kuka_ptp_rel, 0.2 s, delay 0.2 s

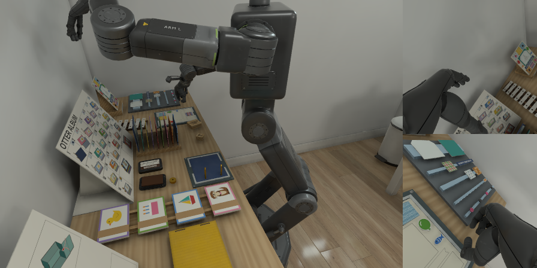R joints 4 54 -27 114 16 -87 89, 364 -387 838, -5 5 -100, 61 -79 -7, 10, tips 17 29 107, 18 64 108, 7 44 74, -10 40 66, -21 39 59. L joints 99 11 -66 75 60 -95 55, 562 -7 1268, 1 -5 -100, -100 6 -1, 96, tips 15 12 123, 21 -106 124, 4 -106 125, -13 -107 122, -28 -104 102. Torso joints 384. Base. Camera 41 830 1419, 15 -83 -54, -99 -15 -5

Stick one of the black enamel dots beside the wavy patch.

R: PTP_REL {A1 1.80, A2 1.76, A3 0.52, A4 -6.70, A5 3.45, A6 8.40, A7 -7.45}
R: GRIP(8.3)
R: SET_index({index_x -0.5, index_y 0.3, index_z 1.0})
R: SET_ring({ring_x -1.0, ring_y 0.0, ring_z 1.4})
